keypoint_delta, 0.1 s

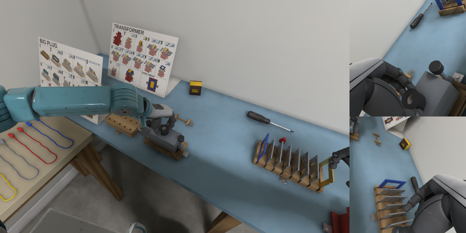R 413 385 157, 0 100 1, -26 -1 97, 18, tips 15 24 124, 15 70 125, 7 43 74. L -42 474 364, -1 100 0, -76 0 -65, 30, tips 15 -25 124, 25 -70 125, 7 -70 125. Base. Head 15 48. Camera 577, 0 74 67, 100 0 0

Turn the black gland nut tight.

R500500500501500495499500504t500501500i500499500m500500500 L500499500509500514492500486t502477493i498512497m500511496 B500500500
